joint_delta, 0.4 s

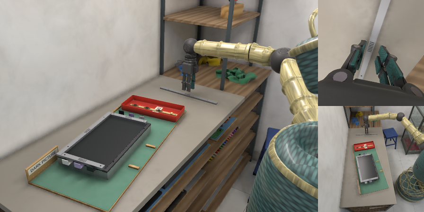R joints 121 58 51 67 -70 -85 0, 821 -658 58, 0 1 -100, 4 -100 -1, 34. Torso joints 432. Camera 29 712 741, 52 -72 -46, -80 -59 1

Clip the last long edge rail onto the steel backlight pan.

R497501499503498505503500
